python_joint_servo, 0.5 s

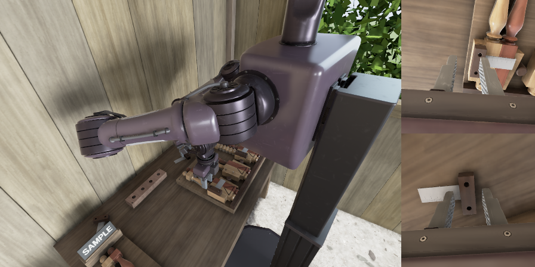R joints 73 -5 -118 46 -60 5 -24, 529 -3 828, 0 0 -100, -18 -98 0, 38. L joints 77 40 -114 134 -73 -30 15, 243 131 929, 1 -1 -100, 22 -97 1, 31. Torso joints 848. Base. Camera -122 496 1546, 58 -56 -59, -72 -69 -6
right.servo_j([1.282, -0.082, -2.052, 0.794, -1.044, 0.088, -0.416])
right.gripper.move(0.038)
left.servo_j([1.346, 0.696, -1.983, 2.341, -1.267, -0.523, 0.256])
left.gripper.move(0.031)
torso.move(0.848)
base.move(0.000, 0.000, 0.000)

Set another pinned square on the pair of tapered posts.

right.servo_j([1.258, -0.094, -2.068, 0.761, -1.019, 0.088, -0.434])
right.gripper.move(0.000)
left.servo_j([1.444, 1.125, -1.945, 2.251, -1.190, -0.383, -0.062])
left.gripper.move(0.038)
base.move(0.000, 0.000, 0.001)
